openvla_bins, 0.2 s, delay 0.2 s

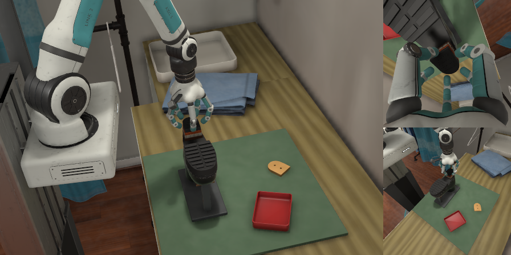R -4 -23 1619, 10 80 59, -20 -56 80, 62, tips 0 -40 146, 37 -12 145, 23 31 145, -23 31 145, -37 -12 145. Base. Camera 1988, -9 -80 -59

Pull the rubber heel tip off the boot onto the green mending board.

128 129 129 128 128 128 93 128 130 128 126 129 128 127 127 128 129 127 128 129 129 128 128 128 128
